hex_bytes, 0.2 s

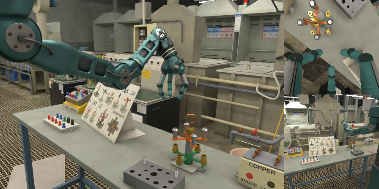R 124 223 914, 0 100 0, -88 0 48, 53, tips 0 -35 152, 30 17 152, -30 17 152. Base. Camera 491, 0 24 97, 100 -1 0

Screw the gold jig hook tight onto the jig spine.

done
